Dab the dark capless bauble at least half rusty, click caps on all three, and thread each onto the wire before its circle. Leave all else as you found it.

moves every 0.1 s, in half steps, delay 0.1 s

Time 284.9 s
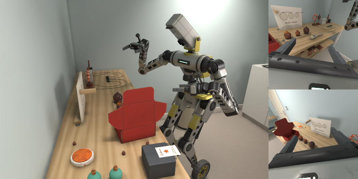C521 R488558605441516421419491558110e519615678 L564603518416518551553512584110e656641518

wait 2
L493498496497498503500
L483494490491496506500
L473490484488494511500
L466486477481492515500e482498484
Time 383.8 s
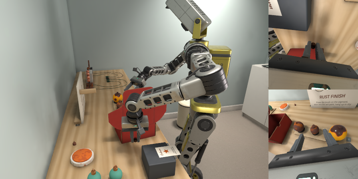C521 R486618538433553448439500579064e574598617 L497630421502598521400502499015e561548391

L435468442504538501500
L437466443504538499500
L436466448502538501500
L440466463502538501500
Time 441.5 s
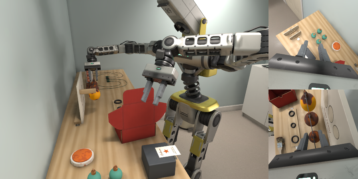C521 R427600550513580441402500479034e490552601 L511567388461577449420500560035e599520391

R501464506500500500503
R521452511
R547450515500500500504
R575464519498498500500e561390539
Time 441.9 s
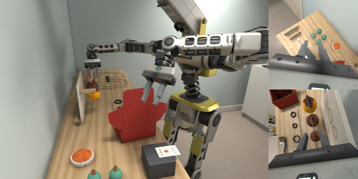C521 R429593551512580441402500479037e491548603 L511567388461577449420500560035e599520391

R593480521498498499517
R598490524495500497500
R593494521493500498512
R572496516493500498500
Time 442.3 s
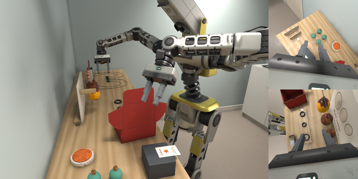C521 R447588555513579440402500478058e506526610 L511567388461577449420500560035e599520391

R547498509496500499500
R524500505
hold
hold
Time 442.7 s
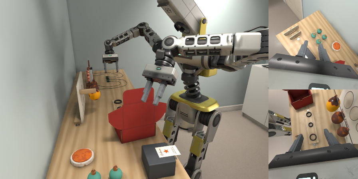C521 R458587558513577437402500479070e516519612 L511567388461577449420500560035e599520391

hold
hold
hold
hold
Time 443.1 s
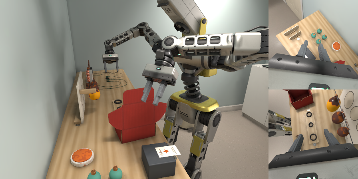C521 R458587558513577437402500479070e516519612 L511567388461577449420500560035e599520391

hold
hold
hold
hold
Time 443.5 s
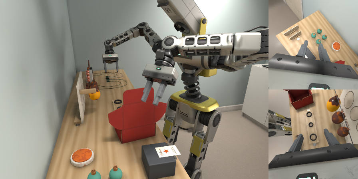C521 R458587558513577438402500479070e516519612 L511567388461577449420500560035e599520391

hold
hold
hold
hold
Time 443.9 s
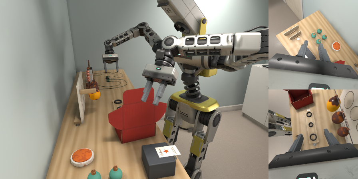C521 R458587558513577438402500479070e516519612 L511567388461577449420500560035e599520391

done
